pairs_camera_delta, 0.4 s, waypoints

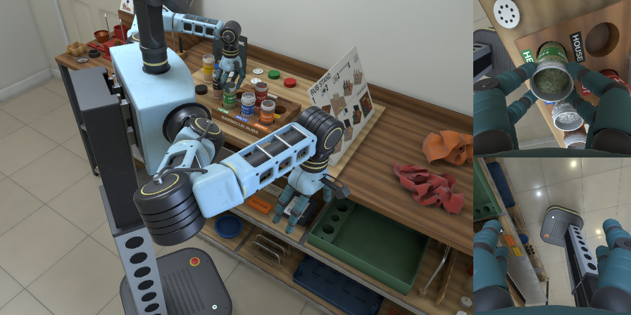R 147 111 852, -2 74 67, -73 45 -52, 112, tips 19 -66 131, 19 66 131, -19 66 131, -19 -66 131. L -26 -284 1517, -2 74 67, 80 -39 45, 31, tips 20 23 130, 19 -24 131, -19 -23 131, -19 22 131. Base. Camera 966, 2 -74 -67

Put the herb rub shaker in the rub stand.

R: position x=+0 y=+0 z=+0 rotation rx=+0.0 ry=+0.0 rz=+0.0 thumb thumb_x=+0 thumb_y=+0 thumb_z=+0 index index_x=+0 index_y=+0 index_z=+0 middle middle_x=+0 middle_y=+0 middle_z=+0 ring ring_x=+0 ring_y=+0 ring_z=+0 | L: position x=-1 y=+11 z=+9 rotation rx=+0.0 ry=+0.1 rz=-0.1 grip=-15 thumb thumb_x=-1 thumb_y=-29 thumb_z=-14 index index_x=+1 index_y=+42 index_z=-24 middle middle_x=+1 middle_y=+42 middle_z=-24 ring ring_x=+1 ring_y=-41 ring_z=-24 | base forward=+0 left=+0 turn_left=+0.0
